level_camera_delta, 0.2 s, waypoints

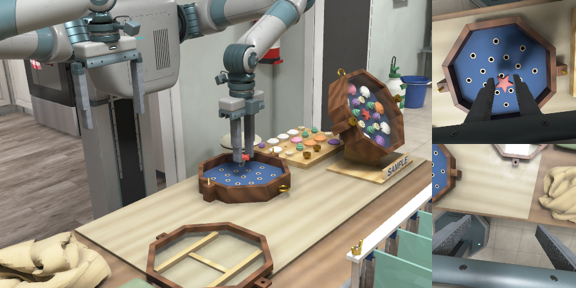R -240 301 1040, 0 100 0, -70 0 -72, 128. L 51 478 1216, 0 100 1, 69 -1 72, 36. Base. Camera 566, -2 34 94, 100 5 0

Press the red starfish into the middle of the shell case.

R501500501500500500500 L498516494498500499490 B500500500
